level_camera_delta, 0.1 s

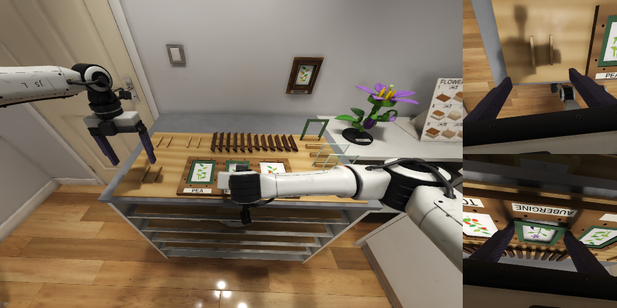R 26 457 361, -1 74 67, -100 -4 3, 99. L -335 378 374, 1 99 -10, 100 0 6, 115. Base. Head 3 43. Camera 502, 0 68 73, 100 0 0

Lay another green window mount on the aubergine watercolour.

R500501501499500497491 B500500500
